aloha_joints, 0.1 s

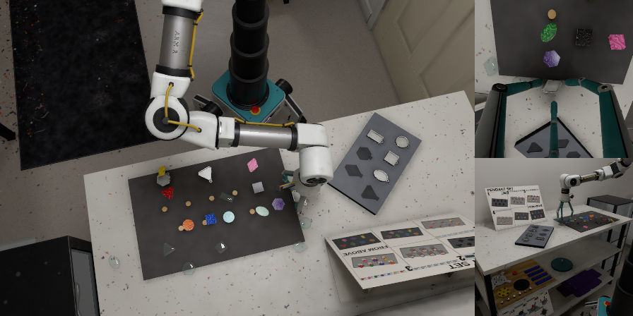R joints 33 53 -58 101 56 -80 -78, 498 -338 44, 0 0 -100, -50 87 0, 56, tips 0 -34 200, 30 17 199, -29 17 199. Torso joints 532. Base. Camera 544 -661 1242, -21 22 -95, 74 67 -1
[0.574, 0.920, -1.006, 1.755, 0.971, -1.394, -1.369, 0.32, 0.000, -0.034, 0.200, 0.030, 0.017, 0.199, -0.029, 0.017, 0.199, 0.532, 0.000, 0.000, 0.000]

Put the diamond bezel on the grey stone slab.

[0.573, 0.918, -1.004, 1.754, 0.969, -1.398, -1.354, 0.32, 0.000, -0.034, 0.200, 0.030, 0.017, 0.199, -0.029, 0.018, 0.199, 0.532, 0.000, 0.000, 0.000]
